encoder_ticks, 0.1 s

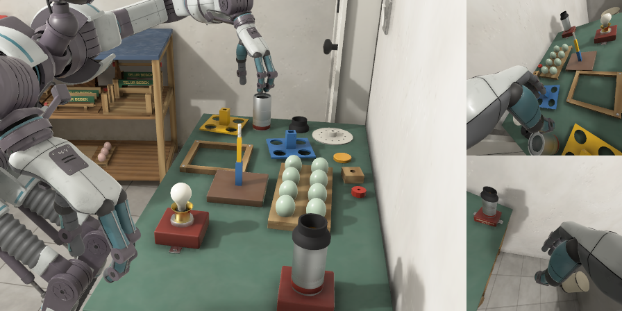R joints 117 106 -63 115 -98 74 -150, 534 -660 234, 0 0 -100, 94 -34 0, 56, tips 21 20 153, 30 96 155, 6 96 155. L joints 135 75 -85 126 95 -63 9, 619 253 185, 0 -1 -100, -73 68 -1, 70, tips 21 -13 153, 30 -103 155, 5 -103 155. Torso joints 292. Camera 812 -1173 660, -15 88 -45, 98 18 1
3377,3258,1330,3352,929,2886,346,56,21,20,153,30,96,155,6,96,155,3583,2907,1076,3477,3126,1336,2151,70,21,-13,153,30,-103,155,5,-103,155,292

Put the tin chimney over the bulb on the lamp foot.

3377,3258,1331,3352,929,2887,346,56,21,20,153,30,96,155,6,97,155,3560,2954,1082,3456,3103,1335,2146,70,22,-13,153,29,-103,155,6,-103,155,292
